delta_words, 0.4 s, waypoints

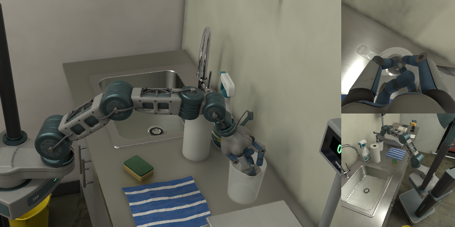R 318 1052 1200, 54 84 -2, -4 0 -100, 15, tips 0 -14 157, 27 0 158, 0 19 160, 24 0 99. Camera 2095, 3 58 81, 100 -5 0

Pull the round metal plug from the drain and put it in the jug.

R left 2 up 19 near 1 close 13t500499501i500500499m500498499r500500500
